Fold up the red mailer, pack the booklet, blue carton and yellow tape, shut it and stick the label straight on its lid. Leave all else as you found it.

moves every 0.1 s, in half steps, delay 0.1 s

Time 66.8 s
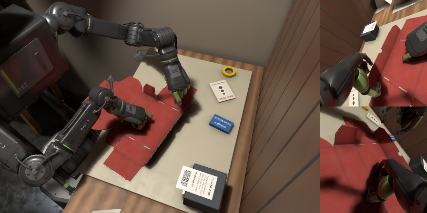C555 R469723387497600501600503503028t516517607i516576606m506544574r490540566l479539559e402688324 L505698401505600502462500593040t515491615i515416616m506456575r490460566l478461559e465689477

L517496495483526498500t500511509i500489509
L520496497479530497500t498509507
L520498497478530495500t500506504i500497502
L521498494480530495500t503503501i500499500
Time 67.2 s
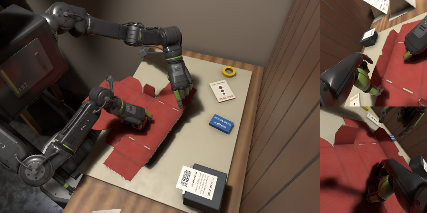C555 R469723387497600501600503503028t516517607i516576606m506544574r490540566l479539559e402688324 L507698400505600494474508596052t515498623i515405625m506456575r490460566l478461559e464690478

Ri498513506 L521498494481530497500t503502500
L521498494479530497500t500501500
L521496494478532495500
L521498494480532495500t498500500
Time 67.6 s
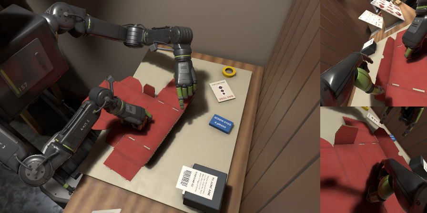C555 R469723387497600501600503503028t516517607i516576606m506544574r490540566l479539559e402688323 L512697398505597475499525597057t517502624i515404625m506456575r490460566l478461559e464691477

L523498494481530497500
L523498494481530497500
L521498494481530497500
L521498494481530497500
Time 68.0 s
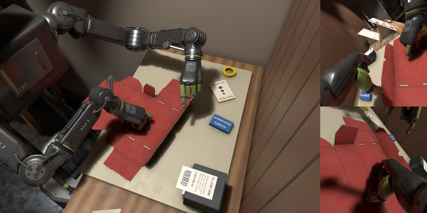C555 R469723387497600501600503504028t516517607i516576606m506544574r490540566l479539559e402688323 L516696396500591459522540589057t515502624i515404625m506456575r490460566l478461559e466690470

L523502494480530495500
L525520491484526496500
L524540489489518499500
L516558492494510500500
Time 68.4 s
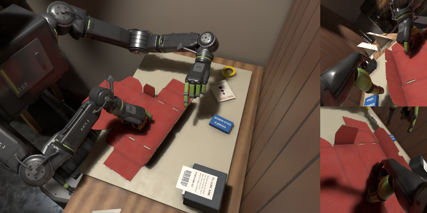C555 R469723387497600501600503504028t516517607i516576606m506544574r490540566l479539559e402688324 L521697395492585447541551576058t515502624i515404625m506456575r490460566l478461559e471685461

L502564501
L484544517
L469520533
L467504532500494500500
